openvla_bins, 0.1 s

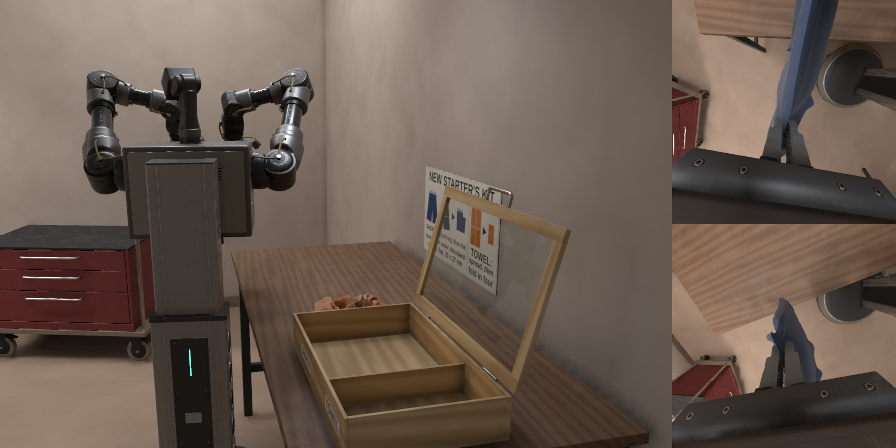R -369 -165 2242, 0 94 35, 8 34 -94, 5. L -559 -161 2228, -1 94 35, 8 35 -93, 8. Base. Camera 717, -1 -98 -22

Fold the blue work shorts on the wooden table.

128 128 128 128 128 128 16 128 128 128 128 128 128 10 152 128 128
